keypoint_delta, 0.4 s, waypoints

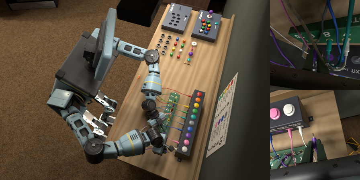R 166 1273 305, 35 93 -13, -36 1 -93, 11. L 176 1328 433, 47 61 -64, 81 -2 58, 11. Base. Camera 1396, -1 87 49, 100 1 0

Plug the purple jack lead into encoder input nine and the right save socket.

R500500500497501490504501509 L499501499491501494508500507 B500500500
